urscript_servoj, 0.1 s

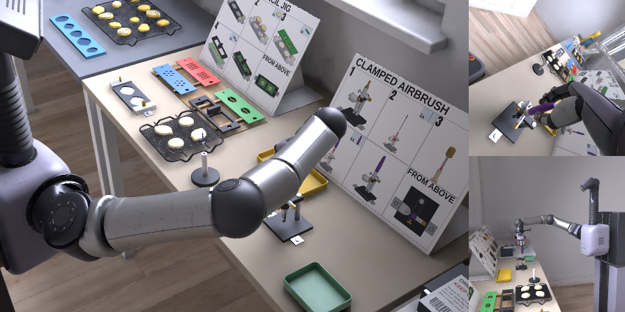R joints 125 55 52 80 -36 -72 -70, 515 -222 155, -1 -2 -100, 16 99 -2, 14, tips 12 26 104, 19 53 105, 4 53 105, -8 36 47. Torso joints 664. Base. Camera -240 -892 972, 53 59 -61, 74 -68 -1
servoj([2.1854, 0.9627, 0.9041, 1.3921, -0.6263, -1.2514, -1.2292])
rq_move(210)
set_thumb([0.012, 0.026, 0.104])
set_index([0.019, 0.053, 0.105])
set_middle([0.004, 0.053, 0.105])
set_ring([-0.008, 0.036, 0.047])
set_torso([0.664])
set_base([0.000, 0.000, 0.0000])

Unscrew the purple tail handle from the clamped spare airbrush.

servoj([2.4281, 1.0874, 0.7133, 1.7089, -0.9278, -0.8798, -0.5000])
rq_move(208)
set_thumb([0.012, 0.027, 0.104])
set_middle([0.004, 0.054, 0.105])
set_base([0.000, 0.000, -0.0004])
